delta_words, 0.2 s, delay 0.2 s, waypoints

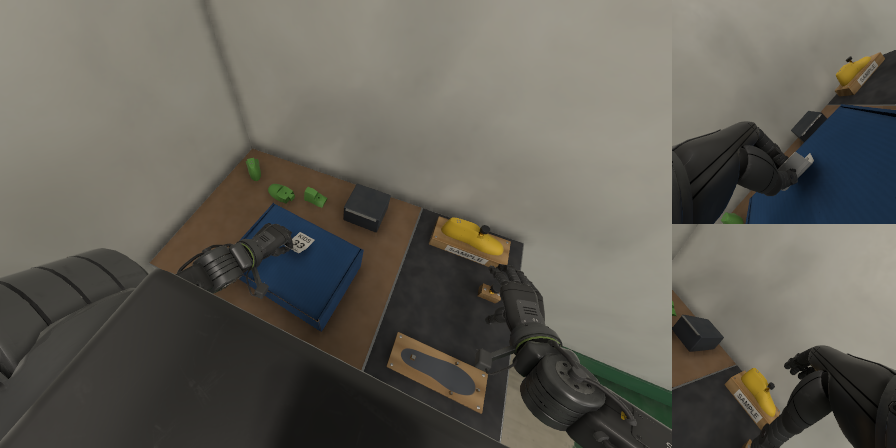R 306 534 178, 8 89 44, 16 -45 88, 81, tips 13 -11 103, 17 89 104, 4 89 105, -11 90 102, -24 88 86. L -117 612 327, 21 93 31, -57 37 -73, 0, tips 13 -32 104, 17 -40 105, 3 -40 105, -10 -39 103, -23 -40 92. Base. Head 25 57. Camera 781, 0 84 54, 100 0 0

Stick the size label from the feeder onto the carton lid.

R right 0t500501500i501500500m500500500r500501500l500500500 L left 8 down 32 near 12 tipaway 0t501485494i500508497m501503499r500501499l500500500 B500500500
